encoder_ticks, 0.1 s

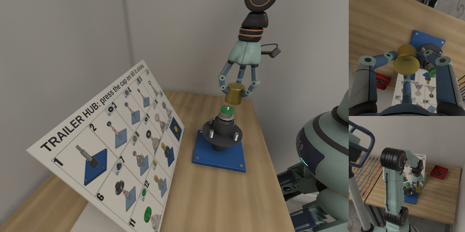R joints 7 1 132 1 39 -84, 315 -45 188, 1 -1 -100, 24 97 -1, 48, tips 0 -32 145, 26 16 145, -28 17 146. Torso joints 273. Base. Camera 412 484 418, 17 -81 -56, -98 -21 1
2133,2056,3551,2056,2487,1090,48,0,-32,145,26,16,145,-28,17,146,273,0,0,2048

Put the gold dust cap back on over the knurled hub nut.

2065,2024,3505,2049,2569,1106,33,0,8,122,-19,-9,109,18,-12,109,273,0,0,2048
